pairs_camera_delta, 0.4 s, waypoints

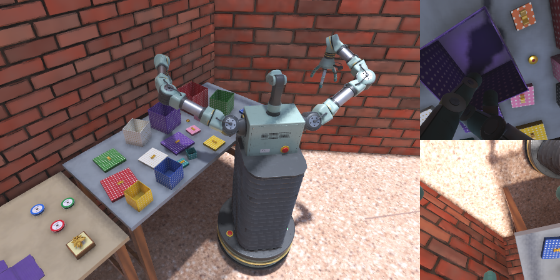R 705 -375 1698, 1 77 64, -100 6 -6, 142, tips 0 -82 147, 71 41 147, -71 41 147. L -281 -282 1750, 1 77 64, 53 -55 64, 30, tips 0 -34 130, 13 -12 156, -15 -8 156. Base. Camera 1936, -1 -77 -64

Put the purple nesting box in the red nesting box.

R: position x=-1 y=+0 z=+0 rotation rx=+0.1 ry=+0.0 rz=+0.0 | L: position x=-1 y=+39 z=+31 grip=+1 thumb thumb_x=+0 thumb_y=+0 thumb_z=+0 index index_x=+0 index_y=+0 index_z=-1 middle middle_x=-1 middle_y=-1 middle_z=-1 | base forward=+0 left=+0 turn_left=+0.0
